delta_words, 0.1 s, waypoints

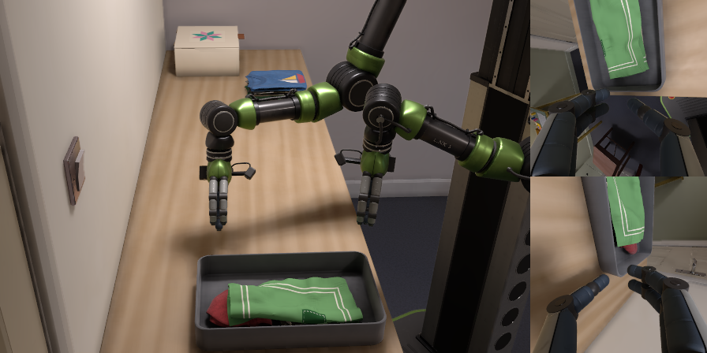R -93 801 1149, 3 61 -79, 2 -79 -61, 25, tips 0 -22 145, 12 20 146, -12 20 147. L 224 732 1070, -14 85 -51, 19 53 83, 24, tips 0 21 145, 12 -20 147, -12 -20 146. Base. Camera 914, 1 51 86, 100 -1 0

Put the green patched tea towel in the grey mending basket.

done
